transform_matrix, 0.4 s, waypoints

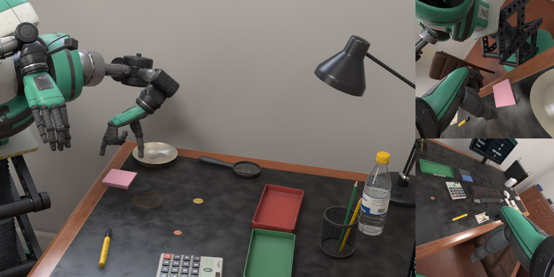R 469 45 274, 0 0 -100, 100 0 0, 96, tips 15 -12 123, 21 106 124, 4 106 125, -13 107 122, -28 104 102. L 310 289 85, 26 -21 -94, 52 85 -4, 62, tips 15 5 124, 16 -100 125, 6 -44 75, -10 -40 66, -21 -39 59. Camera 1802 -448 986, -73 50 -46, 55 84 4
right matrix: 0.000 1.000 -0.001 0.469 1.000 0.000 -0.001 0.045 -0.001 -0.001 -1.000 0.274; gripper: 0.096; thumb: 0.015 -0.012 0.123; index: 0.021 0.106 0.124; middle: 0.004 0.106 0.125; ring: -0.013 0.107 0.122; little: -0.028 0.104 0.102
left matrix: -0.815 0.518 0.261 0.310 0.477 0.854 -0.206 0.289 -0.329 -0.044 -0.943 0.085; gripper: 0.062; thumb: 0.015 0.005 0.124; index: 0.016 -0.100 0.125; middle: 0.006 -0.044 0.075; ring: -0.010 -0.040 0.066; little: -0.021 -0.039 0.059

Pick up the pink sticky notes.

right matrix: 0.000 1.000 0.000 0.469 1.000 0.000 0.000 0.045 0.000 0.000 -1.000 0.274
left matrix: -0.631 0.736 0.245 0.309 0.687 0.677 -0.265 0.282 -0.361 0.001 -0.933 0.031; index: 0.016 -0.099 0.125; middle: 0.006 -0.043 0.075
